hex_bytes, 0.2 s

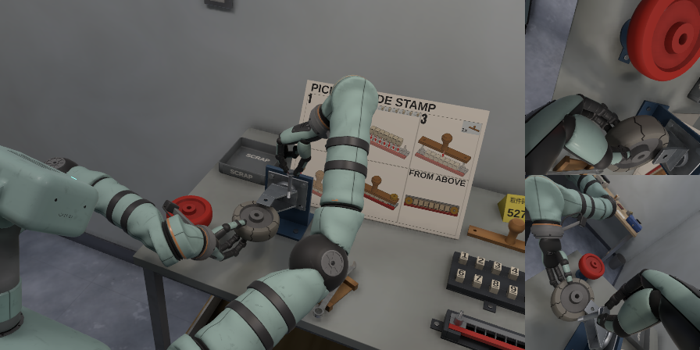R 75 598 816, 0 100 0, -90 0 44, 2, tips 13 29 104, 14 50 105, 6 37 53. L -21 735 786, 71 0 70, 0 -100 0, 24, tips 11 -20 104, 21 -55 105, 5 -57 105. Base. Camera 1682, 2 60 80, 100 -3 0

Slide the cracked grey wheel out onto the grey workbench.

8018027FC800800800FFF8008008008008008008008008007A47FF6DA8027227FFE37800800800800800800800800800800800800
